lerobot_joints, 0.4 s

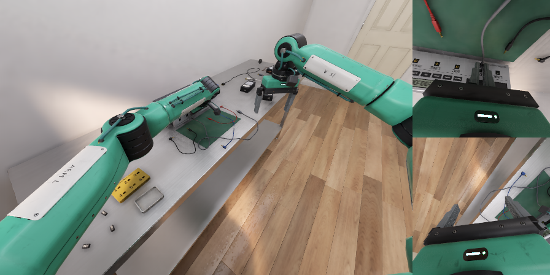R joints 96 46 -80 85 -87 105 -140, 653 -312 177, 0 0 -100, 0 100 0, 110. L joints 87 -11 -87 31 54 -88 88, 831 4 49, 37 38 -85, -71 70 1, 9. Torso joints 545. Camera 141 -10 495, 75 -7 -65, -9 -100 0
{"right_j1.pos": 96.3, "right_j2.pos": 45.8, "right_j3.pos": -79.7, "right_j4.pos": 84.9, "right_j5.pos": -86.9, "right_j6.pos": 105.1, "right_j7.pos": -140.1, "right_grip.pos": 100, "left_j1.pos": 87.1, "left_j2.pos": -10.6, "left_j3.pos": -87.5, "left_j4.pos": 30.9, "left_j5.pos": 53.9, "left_j6.pos": -87.7, "left_j7.pos": 87.5, "left_grip.pos": 8, "t1.pos": 545.1}

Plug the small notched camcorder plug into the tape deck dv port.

{"right_j1.pos": 96.3, "right_j2.pos": 45.8, "right_j3.pos": -79.7, "right_j4.pos": 84.8, "right_j5.pos": -86.9, "right_j6.pos": 105.1, "right_j7.pos": -140.1, "right_grip.pos": 100, "left_j1.pos": 87.1, "left_j2.pos": -11.0, "left_j3.pos": -87.3, "left_j4.pos": 29.2, "left_j5.pos": 53.8, "left_j6.pos": -86.9, "left_j7.pos": 86.4, "left_grip.pos": 0, "t1.pos": 545.1}
